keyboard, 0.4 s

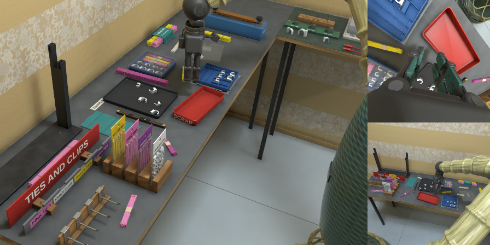R 84 754 1276, 2 100 -6, -3 -5 -100, 31. Base. Camera 841, 5 60 80, 100 -8 0

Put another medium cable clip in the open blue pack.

> a79 f3 s55 q14 j9
